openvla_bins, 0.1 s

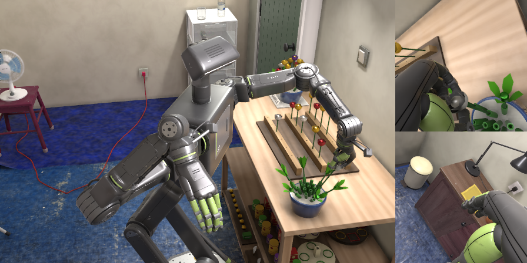R 16 198 1029, 1 85 53, 57 43 -70, 96, tips 15 -12 123, 21 106 124, 4 106 125, -13 107 122, -28 104 102. L 517 143 1559, -44 75 49, -77 -3 -64, 12, tips 18 -27 106, 18 -64 107, 6 -43 69, -10 -41 62, -21 -40 56. Base. Camera 1149, -2 -85 -53

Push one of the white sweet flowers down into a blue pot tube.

128 128 128 128 128 128 255 128 128 128 128 128 128 128 128 128 128 128 128 128 128 128 126 131 130 128 128 128 25 128 128 128 128 128 128 128 128 128 128 128 128 128 128 128 128 128 128
